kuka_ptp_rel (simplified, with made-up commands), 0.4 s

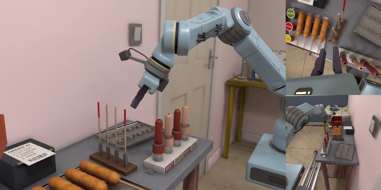R joints -34 42 52 75 139 -75 87, 418 556 204, 45 24 -86, 48 -88 1, 20. Torso joints 429. Base. Camera 36 1100 386, 54 -81 -24, -83 -56 1

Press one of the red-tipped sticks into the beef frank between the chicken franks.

PTP_REL {A1 -0.20, A2 0.75, A3 -0.37, A4 -0.50, A5 -0.39, A6 0.44, A7 0.16}
